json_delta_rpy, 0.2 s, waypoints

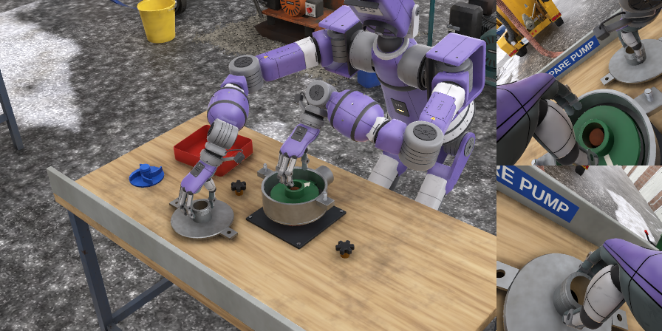R 699 -199 44, 0 0 -100, 98 -18 0, 49, tips 15 14 124, 22 79 125, 4 78 126, -13 70 122. L 516 -8 150, 0 0 -100, -100 0 0, 68, tips 15 -5 124, 21 -88 125, 4 -88 126, -13 -89 122. Base. Camera 1634 1051 1200, -56 -62 -55, -70 71 -8

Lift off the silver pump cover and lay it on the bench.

{"right": {"position": {"x": -0.4, "y": 0.5, "z": -1.0}, "rotation": {"roll": -0.1, "pitch": 0.2, "yaw": 0.0}, "grip": 0.55, "thumb": {"thumb_x": -1.1, "thumb_y": -2.4, "thumb_z": 0.0}, "index": {"index_x": 0.0, "index_y": 1.4, "index_z": 0.0}, "middle": {"middle_x": -0.1, "middle_y": 2.4, "middle_z": 0.0}, "ring": {"ring_x": 0.0, "ring_y": 3.1, "ring_z": 0.0}}, "left": {"position": {"x": 0.3, "y": 0.0, "z": -0.4}, "thumb": {"thumb_x": 0.1, "thumb_y": 0.2, "thumb_z": 0.0}, "index": {"index_x": 0.0, "index_y": -0.2, "index_z": 0.0}, "middle": {"middle_x": 0.0, "middle_y": -0.2, "middle_z": 0.0}, "ring": {"ring_x": 0.0, "ring_y": -0.2, "ring_z": 0.0}}, "base": {"forward": 0.0, "left": 0.1, "turn_left": 0.0}}
